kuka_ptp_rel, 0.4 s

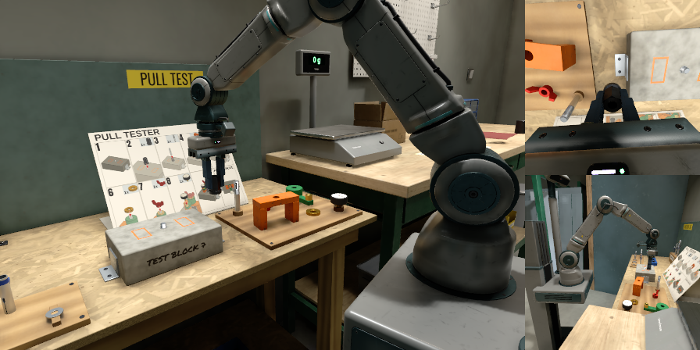R joints -12 30 -5 93 2 57 18, 593 81 132, 1 -1 -100, 19 98 0, 24. Torso joints 462. Base. Camera -7 603 355, 62 -74 -25, -77 -64 -2

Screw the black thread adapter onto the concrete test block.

PTP_REL {A1 4.32, A2 0.54, A3 9.44, A4 -2.02, A5 -5.60, A6 1.56, A7 -34.16}
GRIP(0.1)
